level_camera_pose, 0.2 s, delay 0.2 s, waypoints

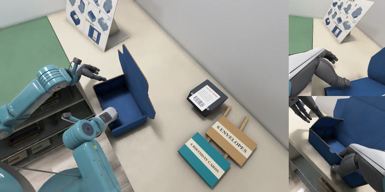R -142 627 252, -18 96 20, 72 -1 69, 0, tips 17 38 123, 21 51 124, 3 46 122. L -189 566 438, 74 65 19, 48 -31 -82, 76, tips 21 -2 125, 21 -93 125, 4 -93 125. Base. Camera 644, 2 86 51, 100 -2 0
R465657313482596520572499569000t500500500i500500500m500500500 L453641359574565519548469418076t500500500i500500500m500500500 B500500500

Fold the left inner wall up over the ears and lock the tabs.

R464659313482596519573500569001t503532484i498481490m502493497 L456646357568569524555473421079t491504498
